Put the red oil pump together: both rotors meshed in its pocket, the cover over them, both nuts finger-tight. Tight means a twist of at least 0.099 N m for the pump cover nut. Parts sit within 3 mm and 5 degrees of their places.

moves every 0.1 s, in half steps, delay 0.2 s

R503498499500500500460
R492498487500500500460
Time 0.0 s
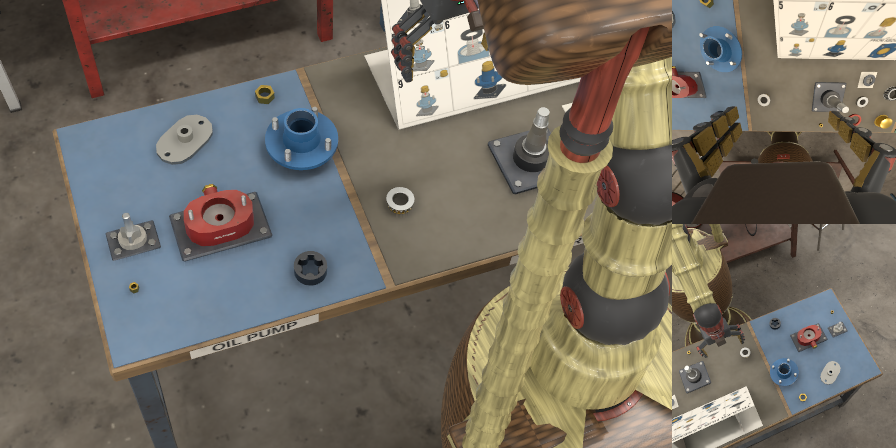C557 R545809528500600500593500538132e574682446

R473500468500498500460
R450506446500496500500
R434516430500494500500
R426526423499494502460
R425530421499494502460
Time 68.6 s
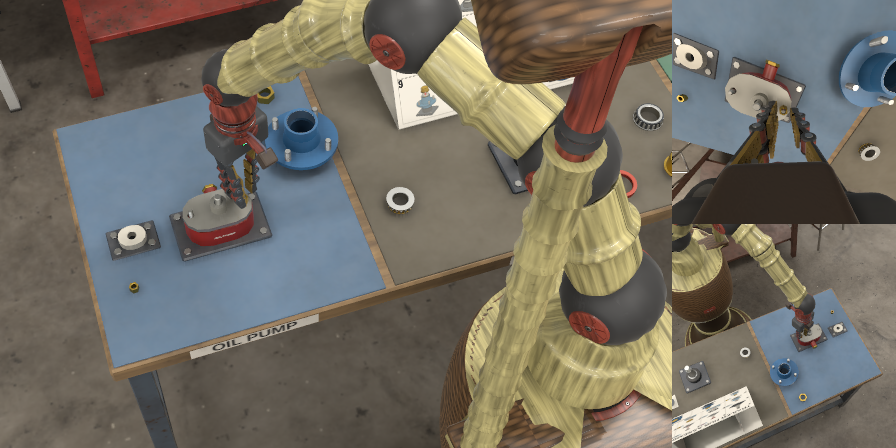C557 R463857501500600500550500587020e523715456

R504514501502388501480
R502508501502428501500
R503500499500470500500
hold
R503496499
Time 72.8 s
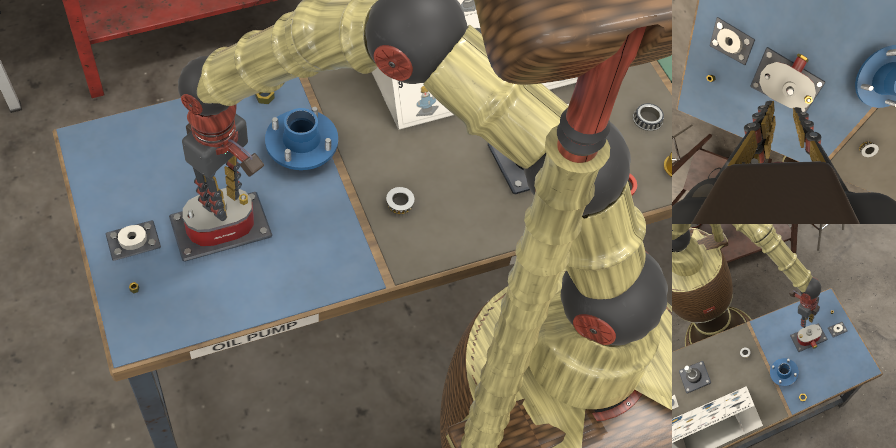C557 R451848483500600501552500585030e521710445

R414496436500440500500
R409498445499440502500
R405508454499440502500
R408524466499440502500
R428552475499442502500
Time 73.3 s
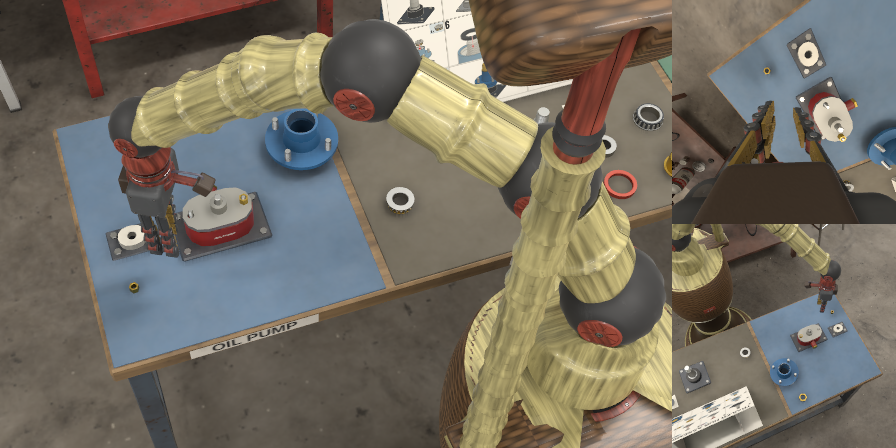C557 R427849469501600500501500600030e509718438

R453576483499444502500
R480576491499454502500
R494560498499466504500
R502538501501480504500
R506526500501490503500
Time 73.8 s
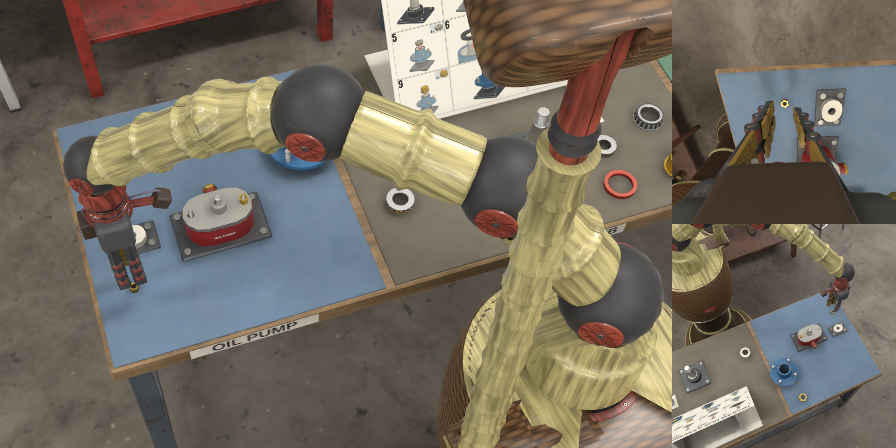C557 R418865466501600500463501593030e498733438

R505516497
R503510499
hold
hold
hold
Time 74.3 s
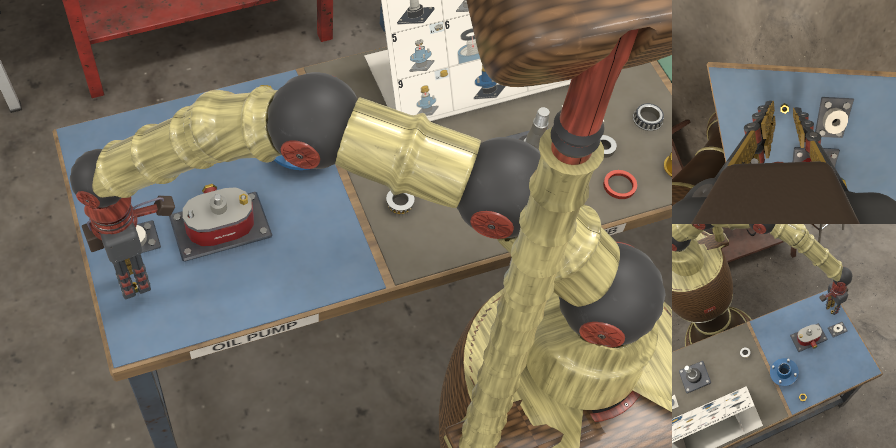C557 R418870466500600500459500591030e496736439

hold
R501512498
R500526500500502500500
R500528500
R500514500
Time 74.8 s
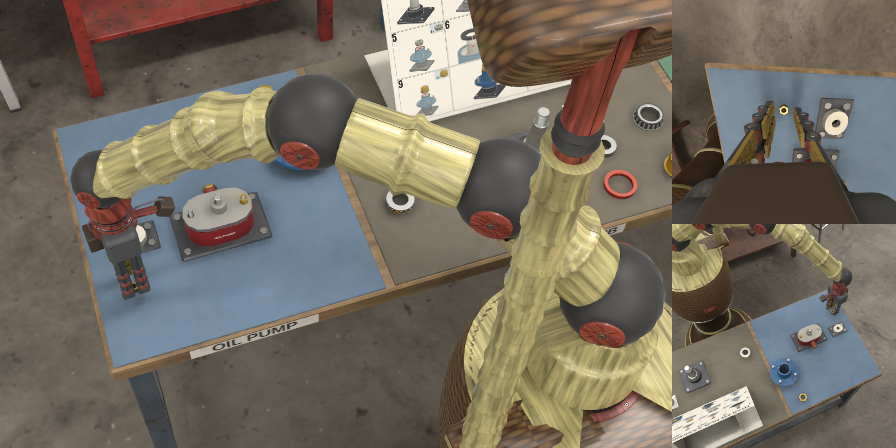C557 R418873466500600500460500591030e495738439

hold
hold
hold
R504496499500500500477
hold
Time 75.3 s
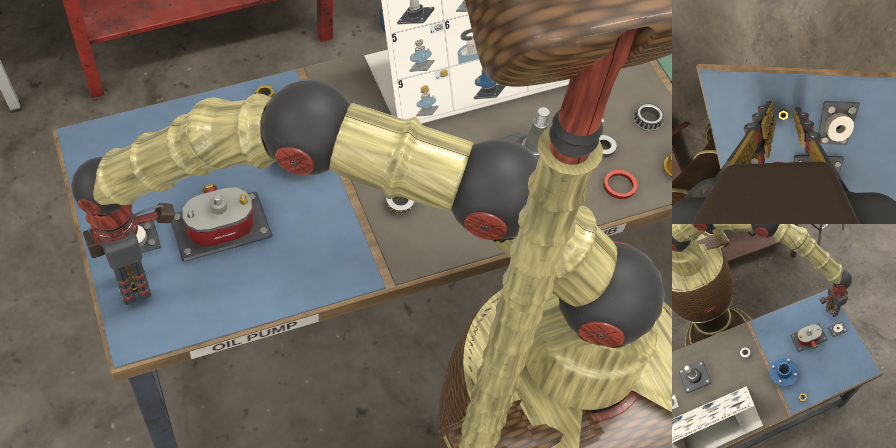C557 R417875466500600500460500592030e495739439

hold
R503496499
hold
hold
hold
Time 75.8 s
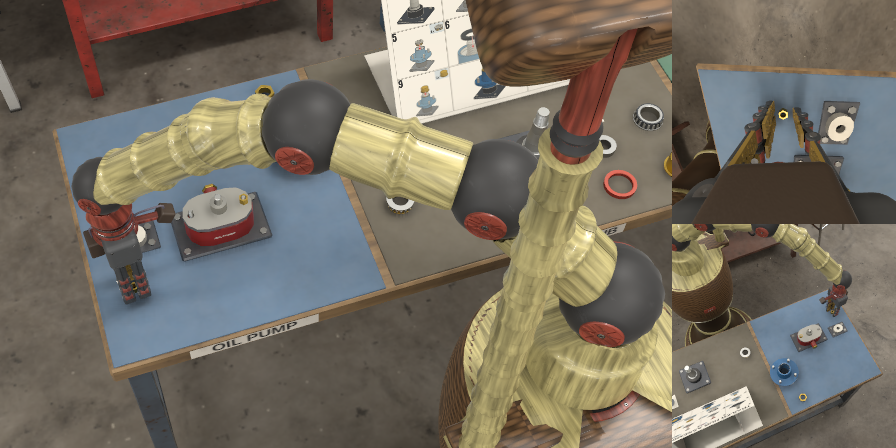C557 R417875466500600500460500592019e495740439

hold
hold
hold
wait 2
R504468501500482500500
R509440505500462500500
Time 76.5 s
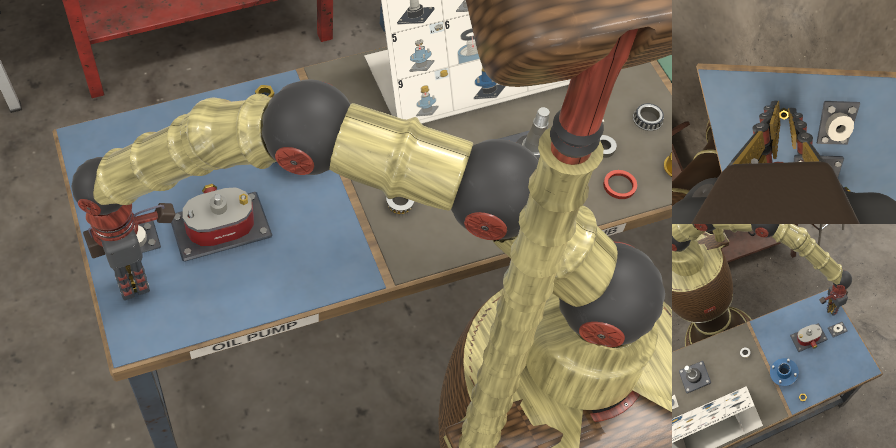C557 R417875466500600500460500592013e495740439

R522414524499436502500
R543414543500418500500
R559426564500408500500
R569446573501408498500
R573462581501408498500
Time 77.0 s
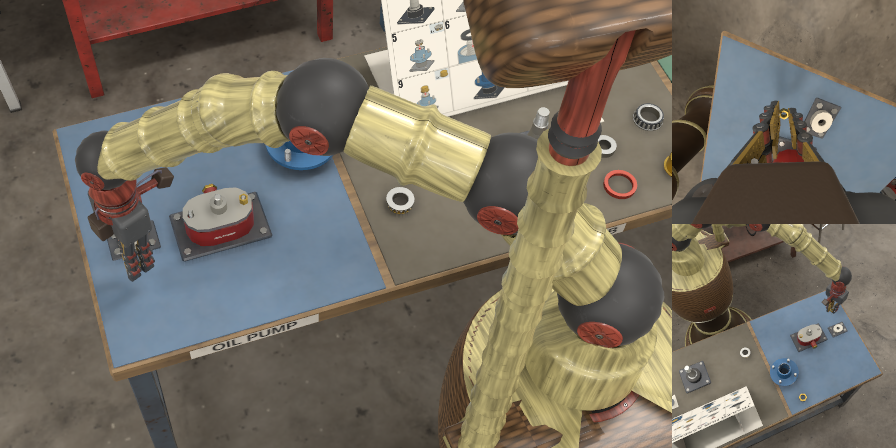C557 R425858474499600500417499556013e504726442

R569470579501410498500
R560482566500422500500
R547492549502440501500
R529506526503466499500
R512514508
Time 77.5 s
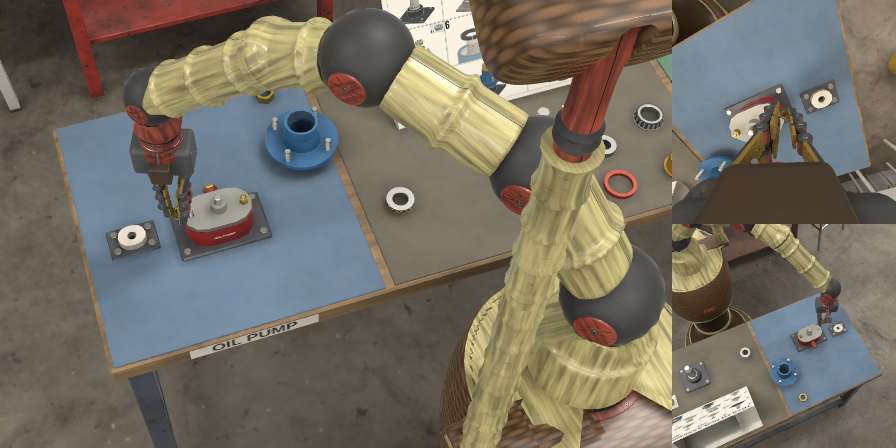C557 R440853492499600499401499489013e513720450

R503516499
R501510498
hold
hold
hold
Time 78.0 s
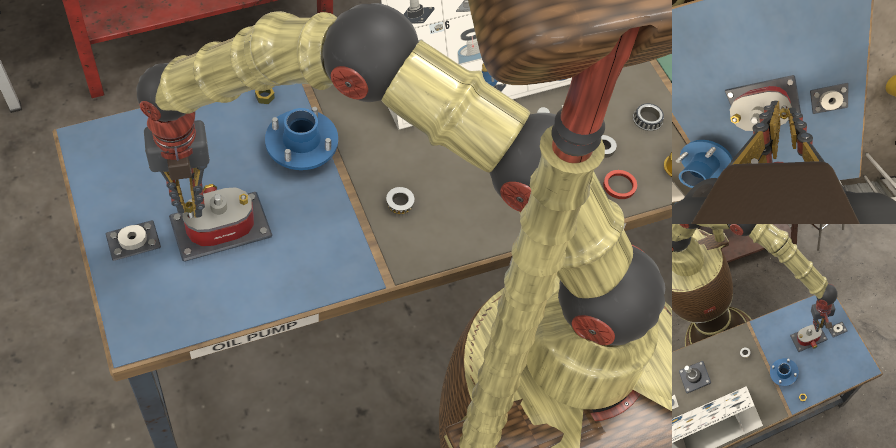C557 R441856493500600500401500483013e512722451

hold
hold
R503500499500498500500
R503504499500492500500
R503508497500476500500
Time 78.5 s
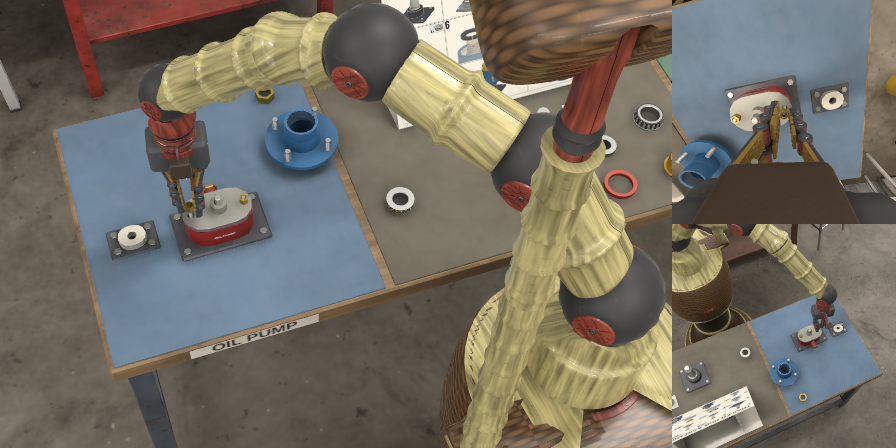C557 R441856493500600500402500482013e512722451

R503508497499462502500
R503510499499454502500
R504508499500456500500
R503506499500466500500
R503502499500488500500
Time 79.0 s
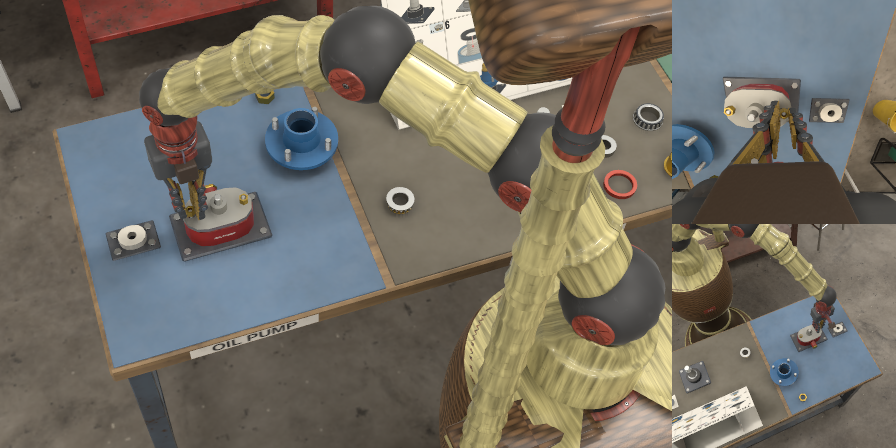C557 R441859493500600500411500454013e511724452

R503502499500538500500
R504502499500592500500
R504502499500622500500
R504502499500628500500
R504502499500630500500
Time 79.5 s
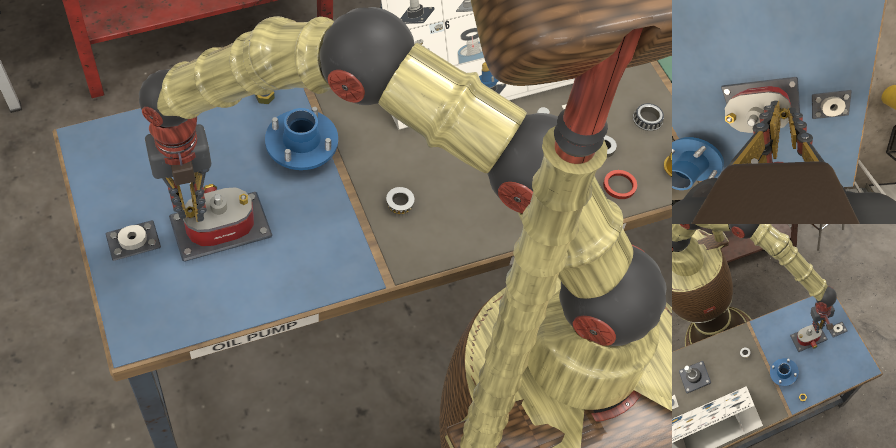C557 R441859493500600500400500496013e511724452

R504502499500630500500
R504502499500630500500
R504502499500630500500
R505502497500630500500
R505502497500628500500
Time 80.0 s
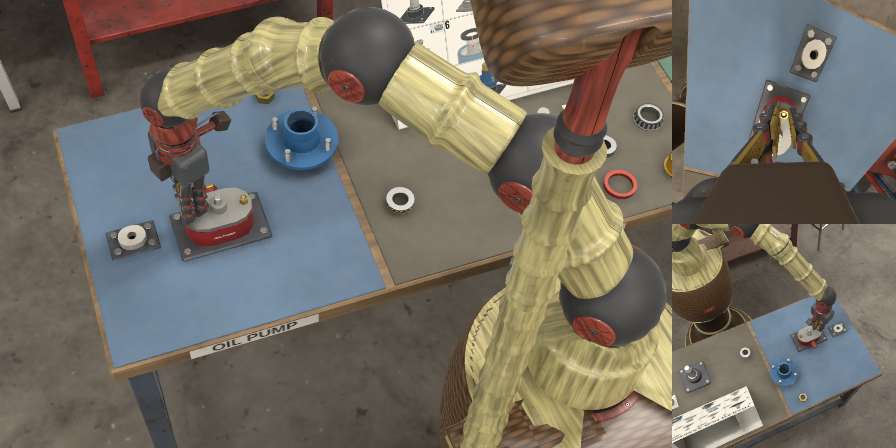C557 R441860493500600500453500588013e511724452

R505502497498628499500
R505502497498630499500
R505502497500630500500
R505502497500630500500
R505502497500630500500
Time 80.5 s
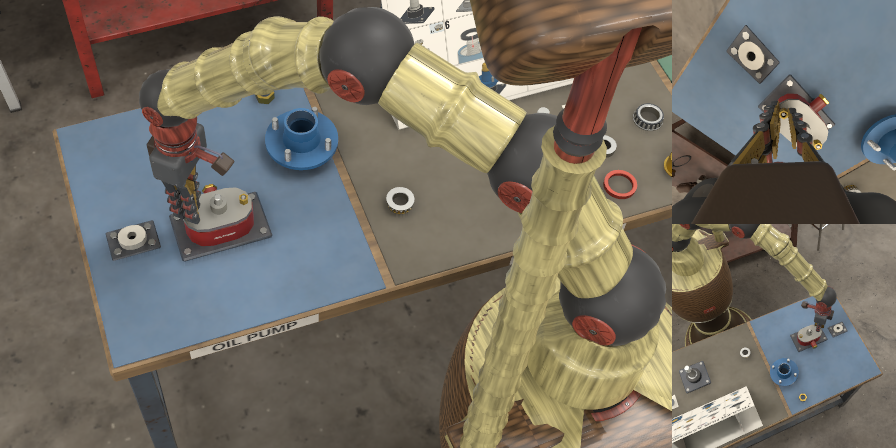C557 R441860493500600500558500581013e511724452

R505502497500630500500
R505502497500630500500
R505502497499630502500
R503502497499630502500
R503502497500630500500
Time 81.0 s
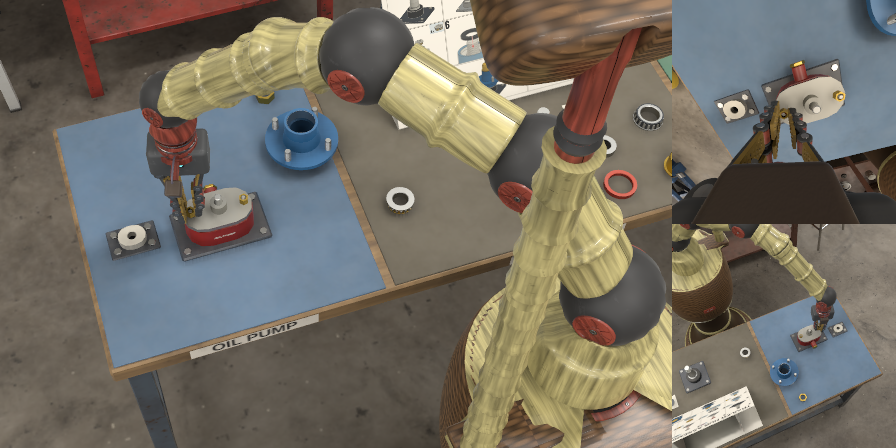C557 R441860493500600500599500483013e511724452

R503502497498630499500
R503502497500628500500
R503502497500628500500
R503502497500622500500
R503502499499582502500
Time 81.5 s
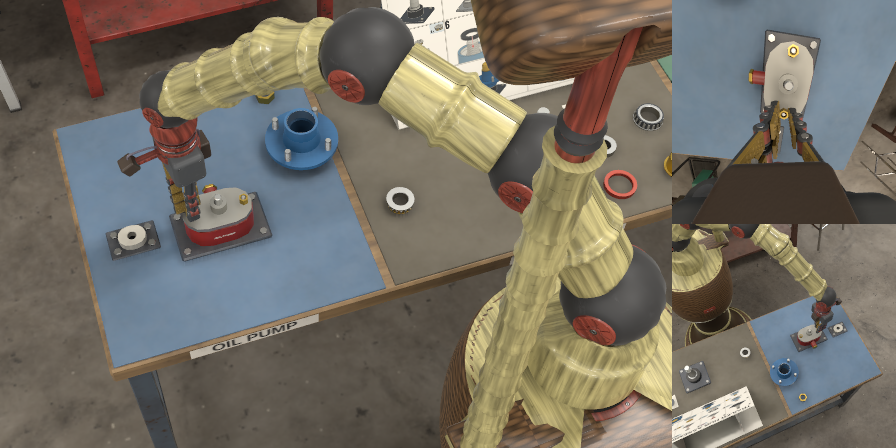C557 R441860493500600500529500404013e511724452

hold
R503502499500508500500
hold
hold
hold
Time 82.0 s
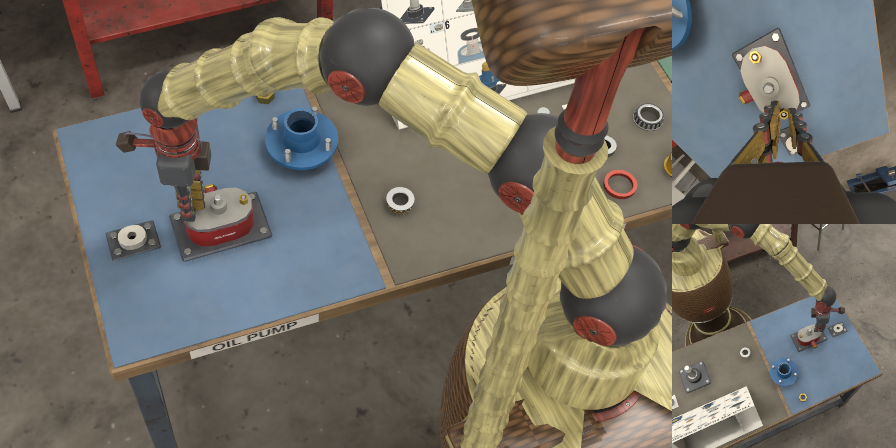C557 R441860493500600500493500400013e511724452

R503502497500500500510
R503502497500498500507
hold
R503502497499490502500
R504498499499452502500
R504496501500412500500
R502494501500388500500
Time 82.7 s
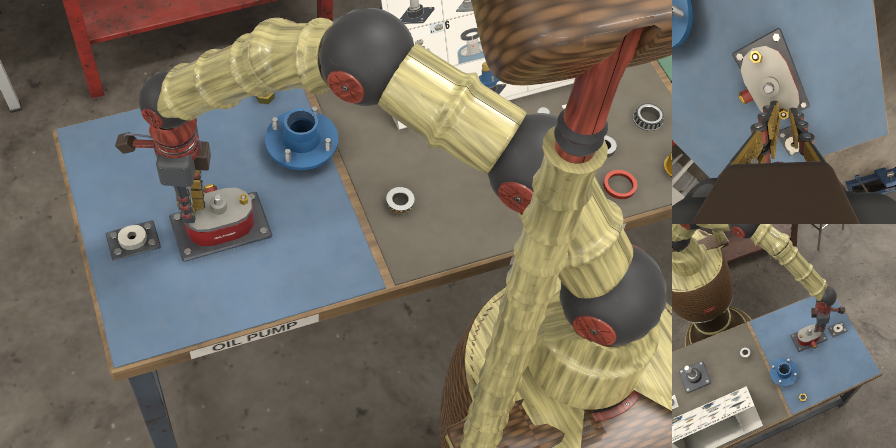C557 R441860493500600500507500400019e511724452

R503494497500380500500
R505494497500378500500
R505496497500378500500
R503496499499378502500
R503496499499376502500
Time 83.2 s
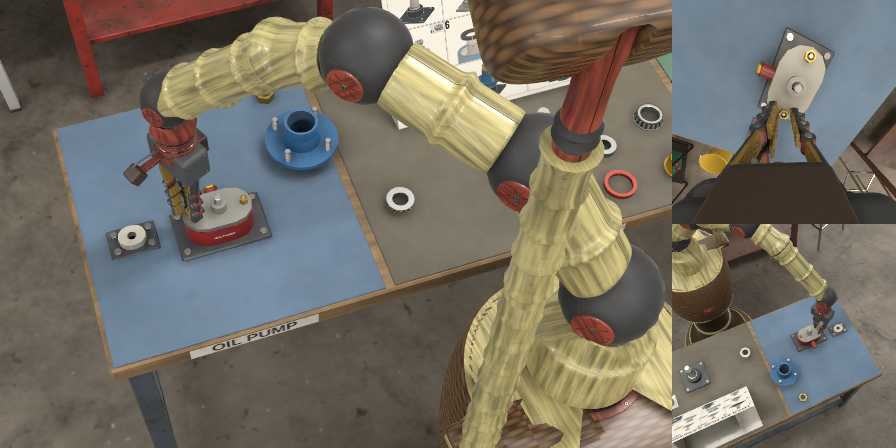C557 R441860493500600500589500455020e511724452

R503496499500376500500
R503496499502378501500
R503496499502378501500
R504496499500378500500
R504496499500378500500
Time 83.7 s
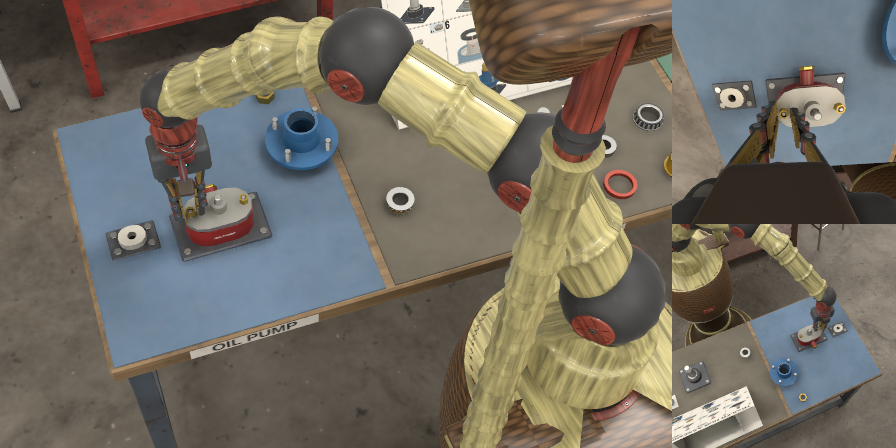C557 R441860493500600500582500557020e511724452

R503496499500378500500
R503496499500376500500
R503496499500376500500
R503496499500378500500
R503496499502378501500
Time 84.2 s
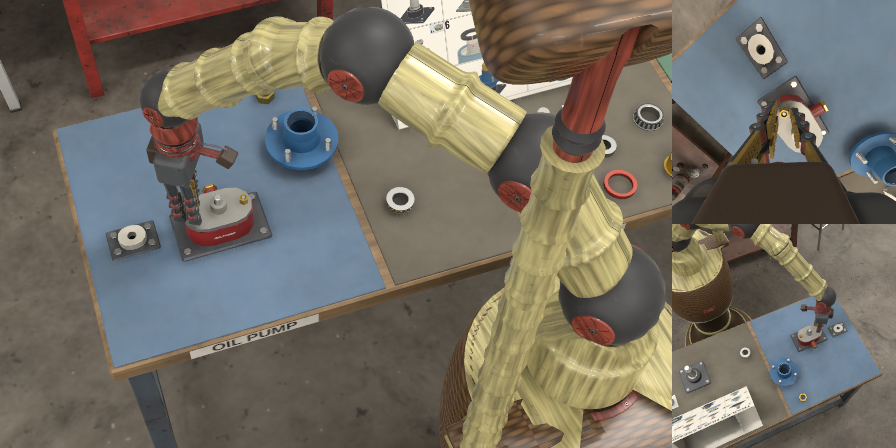C557 R441860493500600500499500600020e511724452

R503496499501378503500
R503496499499378502500
R503496499500378500500
R503496499500376500500
R503496499502376501500
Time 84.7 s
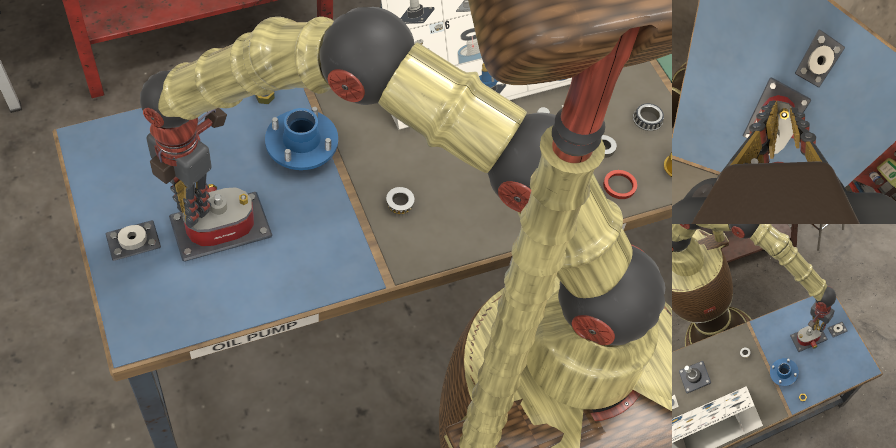C557 R441860493500600500412500547020e511724452

R504496499502384501489
R505496497500422500500
R503496497500472500500
R503496499500538500500
R503496499500588500500
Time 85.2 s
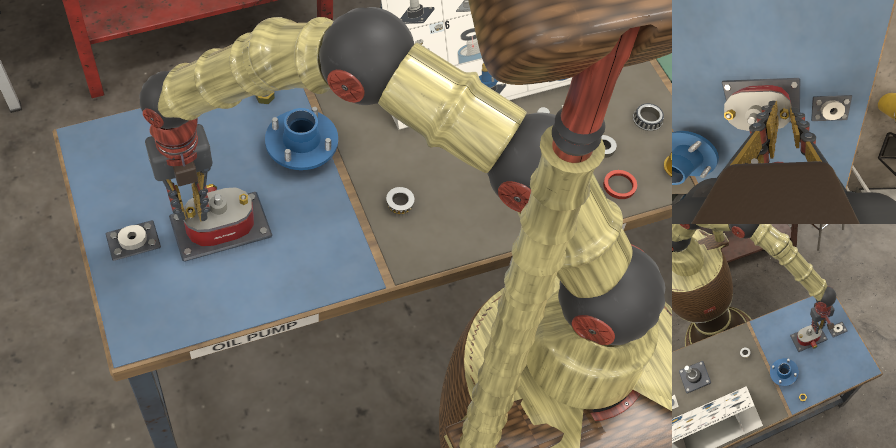C557 R441860493500600500408500462020e511724452

R504496499500616500500
R504496499500622500500
R504496499500622500500
R504496499500622500500
R506496500500622500500
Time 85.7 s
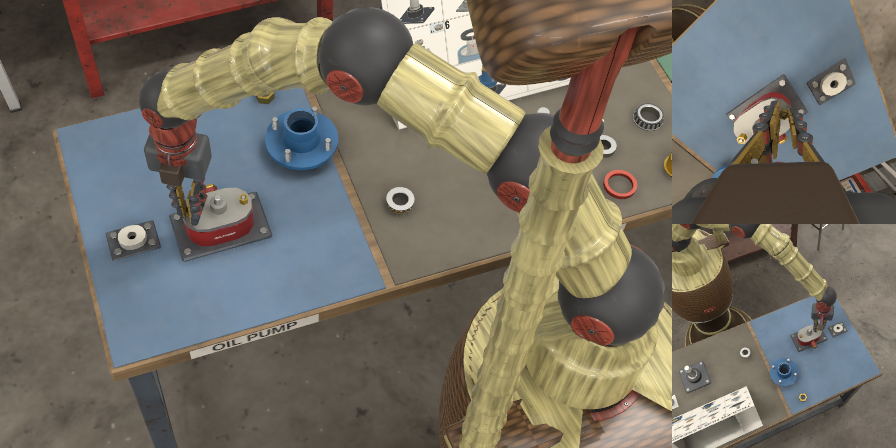C557 R441860493500600500409500541013e511724452

R507496498500622500500
R507496498500622500500
R505496497498622499500
R505496497498622499500
R505496497498622499500
